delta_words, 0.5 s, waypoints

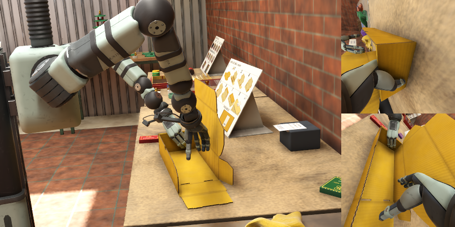R 42 439 1213, -3 100 -6, 42 7 90, 81, tips 12 -10 103, 17 88 105, 3 90 105, -11 90 102. L 12 511 1514, 55 80 23, -16 -17 97, 4, tips 12 -36 104, 18 -53 104, 4 -52 103, -10 -51 102. Base. Camera 537, -2 25 97, 100 7 0

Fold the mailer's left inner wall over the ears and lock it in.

R right 25 down 38 near 100 tipnear 4 ccw 2 tipleft 1t500500500i500502500m500500500r500499500 L left 1 down 1 near 1 tipaway 1 open 3t500501500i500498500m500498500r500498500 B500500500
